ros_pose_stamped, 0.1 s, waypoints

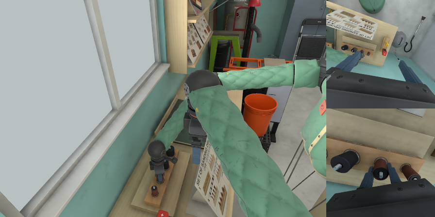R 834 133 109, 0 0 -100, -38 92 0, 37. L 619 318 584, 0 0 -100, 0 100 0, 110. Base. Camera 581 770 1058, 25 -77 -59, -96 -26 -6
right_pose: {position: {x: 0.8341, y: 0.1325, z: 0.1085}, orientation: {x: -0.196, y: 0.981, z: 0.000, w: 0.001}}
right_gripper: {position: 0.0367}
left_pose: {position: {x: 0.6192, y: 0.3176, z: 0.5836}, orientation: {x: 0.000, y: -1.000, z: 0.000, w: 0.001}}
left_gripper: {position: 0.1100}
base: {forward: 0.0000, left: 0.0000, turn_left: 0.000}

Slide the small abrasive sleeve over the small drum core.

right_pose: {position: {x: 0.8341, y: 0.1328, z: 0.1037}, orientation: {x: -0.185, y: 0.983, z: 0.000, w: 0.001}}
right_gripper: {position: 0.0310}
left_pose: {position: {x: 0.6194, y: 0.3174, z: 0.5836}, orientation: {x: 0.000, y: -1.000, z: -0.001, w: 0.001}}
base: {forward: 0.0004, left: 0.0003, turn_left: 0.000}
